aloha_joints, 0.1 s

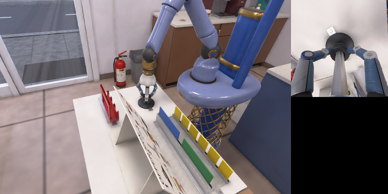R joints 30 29 29 127 -29 30 -101, 420 -26 57, 0 0 -100, -55 83 0, 44, tips 0 -29 146, 27 15 146, -26 15 147. Torso joints 514. Base. Camera 771 654 658, -35 -70 -62, -91 41 5
[0.516, 0.514, 0.514, 2.210, -0.507, 0.531, -1.770, 0.31, 0.000, -0.029, 0.146, 0.027, 0.015, 0.146, -0.026, 0.015, 0.147, 0.514, 0.000, 0.000, 0.000]

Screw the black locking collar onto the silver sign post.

[0.414, 0.490, 0.389, 2.215, -0.375, 0.497, -1.368, 0.21, 0.000, -0.020, 0.143, 0.013, 0.009, 0.141, -0.012, 0.008, 0.141, 0.514, 0.000, 0.000, 0.000]
